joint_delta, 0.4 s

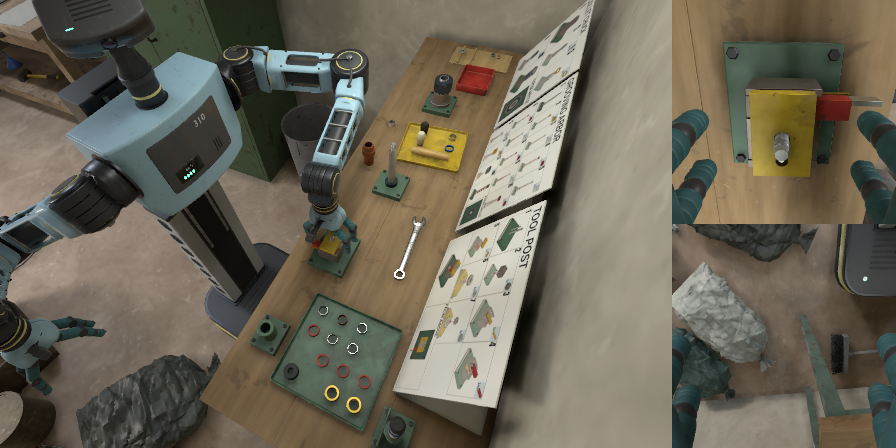R joints -64 26 89 140 -97 115 75, 123 -482 1017, 0 0 -100, 0 100 0, 112, tips 19 -66 131, 19 66 131, -19 66 131, -19 -66 131. L joints 89 30 -97 106 -93 82 -97, 420 59 947, 0 0 -100, -99 -10 0, 92, tips 19 53 132, 19 -55 131, -19 -54 131, -19 54 131. Torso joints 729. Base. Camera 752 -323 1741, -36 44 -83, 85 53 -9

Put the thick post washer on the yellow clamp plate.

R500499501501500500500500t500500500i500500500m500500500r500500500 L524665517632517528788465t500479484i500519488m500519487r500481487
